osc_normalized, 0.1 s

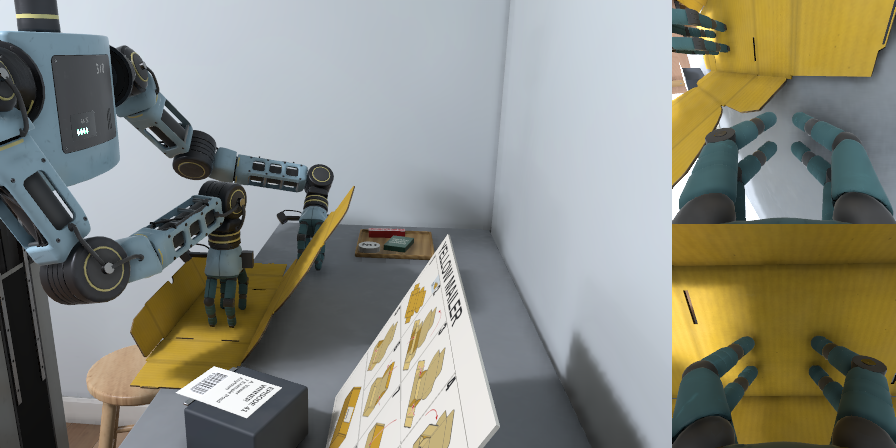R 308 81 17, 0 0 -100, 5 100 0, 58, tips 19 -38 131, 19 36 131, -19 36 131, -19 -38 131. L 444 319 35, -4 -73 -68, 4 68 -73, 15, tips 19 16 131, 19 -15 131, -19 -16 131, -19 16 131. Base. Camera 563 -949 501, -4 96 -28, 100 5 0

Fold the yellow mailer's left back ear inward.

[0.000, 0.000, 0.000, 0.000, 0.000, 0.000, -0.12, 0.000, 0.000, 0.000, 0.000, 0.006, 0.001, 0.000, 0.000, 0.000, 0.000, 0.000, 0.000, -0.043, -0.041, -0.010, 0.000, 0.000, 0.000, 0.72, 0.000, 0.000, 0.000, 0.000, 0.000, 0.000, 0.000, 0.000, 0.000, 0.000, 0.000, 0.000, 0.000, 0.000, 0.000]
